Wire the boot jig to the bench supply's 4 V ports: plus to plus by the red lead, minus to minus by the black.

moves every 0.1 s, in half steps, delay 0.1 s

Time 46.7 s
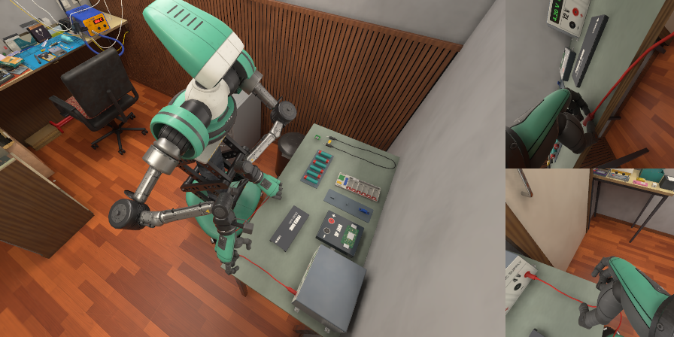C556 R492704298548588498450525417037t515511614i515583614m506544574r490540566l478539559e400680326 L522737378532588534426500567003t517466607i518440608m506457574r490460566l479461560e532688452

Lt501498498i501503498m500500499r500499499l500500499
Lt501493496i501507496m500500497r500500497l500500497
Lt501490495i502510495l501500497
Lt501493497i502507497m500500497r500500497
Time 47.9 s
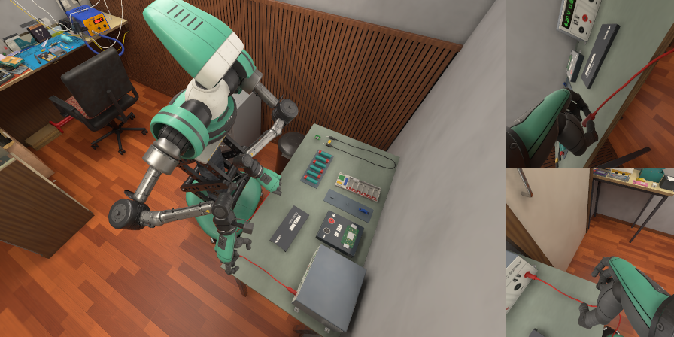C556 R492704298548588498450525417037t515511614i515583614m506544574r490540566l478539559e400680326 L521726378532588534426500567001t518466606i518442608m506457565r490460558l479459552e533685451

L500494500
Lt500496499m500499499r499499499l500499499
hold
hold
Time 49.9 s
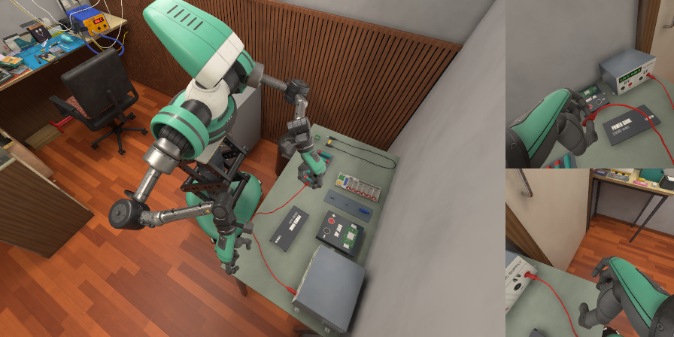C556 R492704298548588498450526417037t515511614i515583614m506544574r490540566l478539559e400680326 L552690358480592467419504559002t517465606i519442607m506455563r490457556l478458550e546675471

L557522468468496521500i502511494
L555528468470496521500
L553534469470496523500
L549540469468496523500
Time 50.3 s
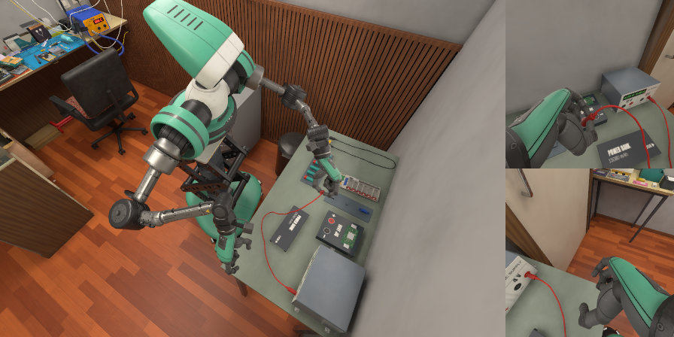C556 R492704298548588498450525417037t515511614i515583614m506544574r490540566l478539559e400680326 L564694350467577446417503556001t518465606i518442608m506455563r490457556l478458550e543683470

L543546471468496521500
L540554475470496521500
L536568476473496518500
L530580479479496515500
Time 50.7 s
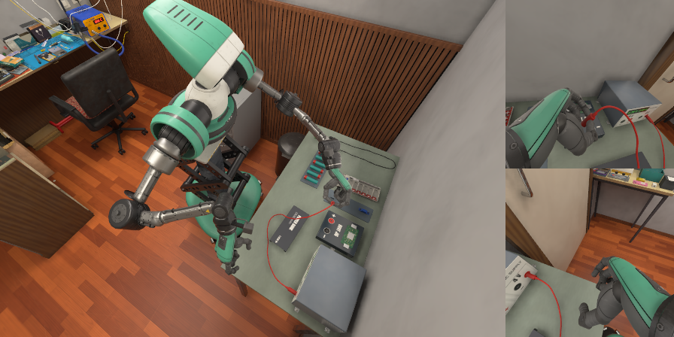C556 R492704298548588498450525417037t515511614i515583614m506544574r490540566l478539559e400680326 L573704344457557430415502553001t518465606i518442608m506455563r490457556l478458550e538690467

L519574484486498509500
L508556490
L501532496
L500512498
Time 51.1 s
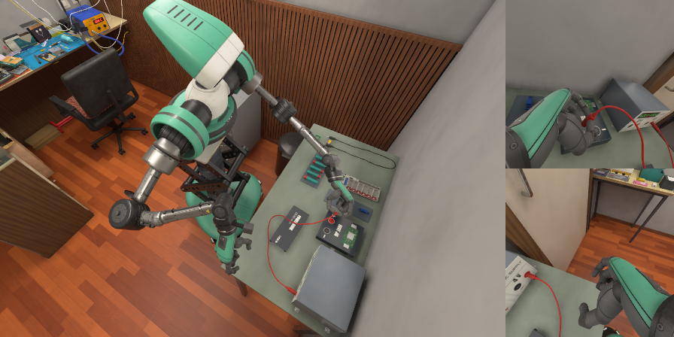C556 R492704298548588498450525417037t515511614i515583614m506544574r490540566l478539559e400680326 L577717340455548425415501552001t518465606i518442608m506455563r490457556l478458550e533694461

Lt501493498i502509495
Lt500496499i501506497
hold
hold
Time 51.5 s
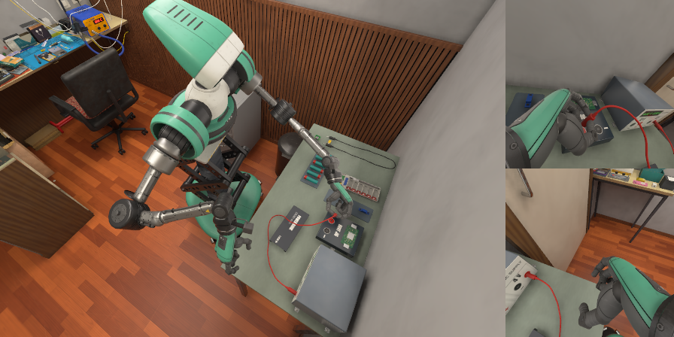C556 R492704298548588498450525417037t515511614i515583614m506544574r490540566l478539559e400680326 L577718340455548425414501552002t517466606i518442608m506455563r490457556l478458550e533694461

L498502500
L494506493498500502500
L489512486
L491516486498500500500
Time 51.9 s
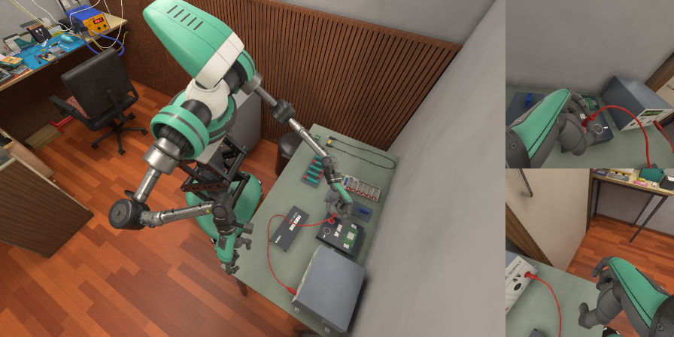C556 R492704298548588498450525417037t515511614i515583614m506544574r490540566l478539559e400680326 L576719339455547424415501552002t517466606i518442608m506455563r490457556l478458550e532694459

L494516493
L497510496
hold
hold
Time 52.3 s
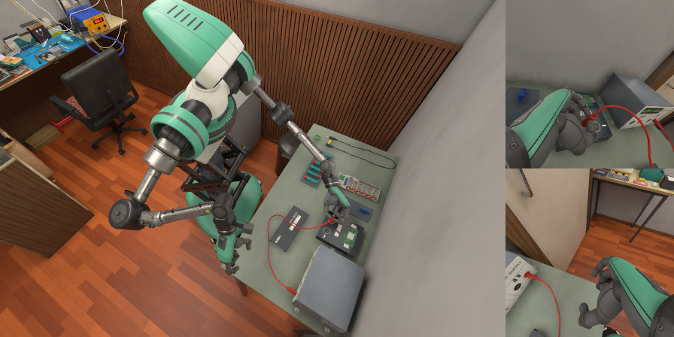C556 R492704298548588498450525417037t515511614i515583614m506544574r490540566l478539559e400680326 L576722338455547424414501552002t517466606i518442608m506455563r490457556l478458550e531695458

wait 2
L500502502
L503506504
L503508504
L500508502
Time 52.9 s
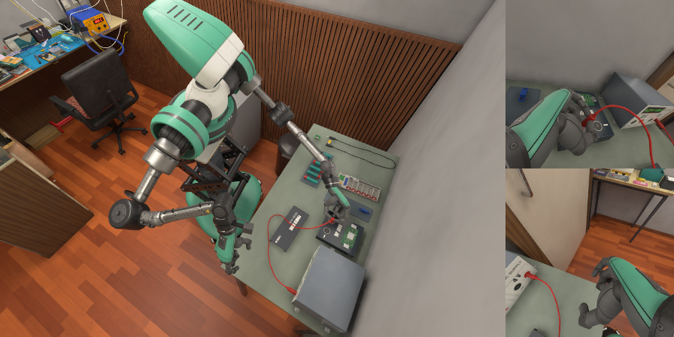C556 R492704298548588498450525417037t515511614i515583614m506544574r490540566l478539559e400680326 L576723338455547424414501552002t517466606i518442608m506455563r490457556l478458550e530695458

L501506504i502507496
L503506505500500502500t501493497i502508495
L506506507t501492497i502509495
L506504507t501491496i501510494
